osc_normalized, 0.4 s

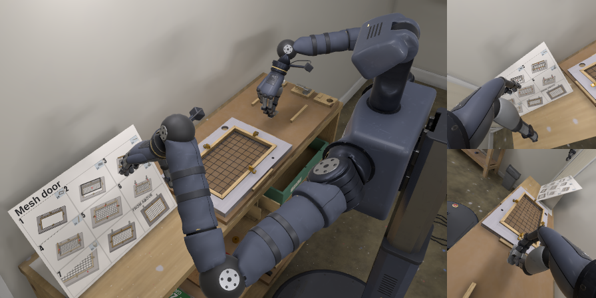R 463 -271 966, 0 0 -100, 10 100 -1, 9, tips 16 35 124, 23 59 124, 7 59 125, -10 42 56, -22 42 51. L 481 374 1169, 0 0 -100, -100 0 0, 96, tips 15 12 123, 21 -106 124, 4 -106 125, -13 -107 122, -28 -104 102. Base. Camera -81 951 1954, 39 -64 -66, -85 -52 0

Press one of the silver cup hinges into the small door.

[0.246, 0.521, -0.001, -0.003, 0.008, -0.012, 1.00, 0.004, 0.019, -0.007, 0.002, -0.012, -0.003, -0.003, -0.017, -0.011, 0.000, 0.000, 0.000, 0.000, 0.000, 0.000, 0.000, 0.000, 0.000, 0.000, 0.000, 0.000, -1.00, 0.000, 0.000, 0.000, 0.000, 0.000, 0.000, 0.000, 0.000, 0.000, 0.000, 0.000, 0.000, 0.000, 0.000, 0.000, 0.000, 0.000, 0.000]
